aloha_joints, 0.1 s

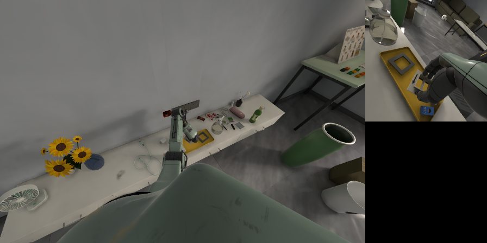R joints 60 34 57 -27 -107 124, 277 -537 91, 9 -7 -99, -99 12 -10, 51, tips 19 20 149, 31 90 150, 8 90 149, -14 51 68. Torso joints 397. Base. Head -59 52. Camera 69 -65 940, 32 -53 -78, -86 -51 0
[1.046, 0.586, 0.999, -0.477, -1.864, 2.161, 0.44, 0.019, 0.020, 0.149, 0.031, 0.090, 0.150, 0.008, 0.090, 0.149, -0.014, 0.051, 0.068, 0.397, 0.000, 0.000, 0.000, -1.033, 0.901]

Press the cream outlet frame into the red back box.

[1.053, 0.525, 1.194, -0.392, -1.887, 2.180, 0.32, 0.020, 0.028, 0.148, 0.030, 0.086, 0.149, 0.008, 0.088, 0.149, -0.014, 0.051, 0.067, 0.397, 0.000, 0.000, 0.000, -1.030, 0.901]
